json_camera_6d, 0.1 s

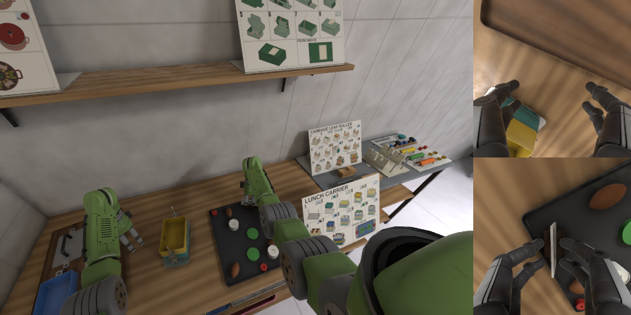R 70 230 949, 0 77 64, -10 64 -76, 24, tips 18 -20 147, 18 20 147, -18 20 147, -18 -20 146. L -450 336 744, 0 76 65, -77 -42 49, 105, tips 18 61 147, 18 -60 147, -18 -61 147, -18 61 147. Base. Camera 1689, 0 -76 -65
{"right": {"position": [0.070, 0.230, 0.949], "rotation": [0.995, 0.065, -0.077, -0.101, 0.637, -0.765], "gripper": 0.024, "thumb": [0.018, -0.020, 0.147], "index": [0.018, 0.020, 0.147], "middle": [-0.018, 0.020, 0.147], "ring": [-0.018, -0.020, 0.146]}, "left": {"position": [-0.450, 0.336, 0.744], "rotation": [-0.642, 0.495, -0.586, -0.767, -0.415, 0.490], "gripper": 0.105, "thumb": [0.018, 0.061, 0.147], "index": [0.018, -0.060, 0.147], "middle": [-0.018, -0.061, 0.147], "ring": [-0.018, 0.061, 0.147]}, "base": [0.000, 0.000, 0.000]}

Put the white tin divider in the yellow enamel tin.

{"right": {"position": [0.070, 0.235, 0.954], "rotation": [0.994, 0.071, -0.083, -0.110, 0.642, -0.759], "gripper": 0.024, "thumb": [0.018, -0.020, 0.147], "index": [0.018, 0.021, 0.147], "middle": [-0.018, 0.020, 0.147], "ring": [-0.018, -0.020, 0.146]}, "left": {"position": [-0.450, 0.336, 0.744], "rotation": [-0.642, 0.494, -0.586, -0.767, -0.416, 0.490], "gripper": 0.105, "thumb": [0.018, 0.061, 0.147], "index": [0.018, -0.060, 0.147], "middle": [-0.018, -0.060, 0.146], "ring": [-0.018, 0.061, 0.146]}, "base": [0.000, 0.000, 0.000]}
